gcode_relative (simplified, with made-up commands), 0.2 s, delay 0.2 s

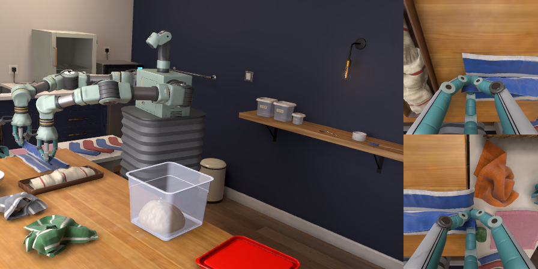R 656 -242 960, 0 0 -100, -36 -93 0, 0, tips 0 -7 148, 7 3 149, -7 4 149. L 616 26 960, 0 -1 -100, 63 -77 0, 0, tips 0 7 148, 6 -2 149, -8 -4 149. Base. Camera 1128 1793 1579, -59 -77 -25, -80 59 9

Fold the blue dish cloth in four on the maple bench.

T1 G91 G1 X3.7 Y0.5 Z-7.3 A0.0 B0.0 C0.0 S8.9
T2 G91 G1 X4.3 Y1.1 Z-8.0 A0.0 B0.0 C0.0 S8.9
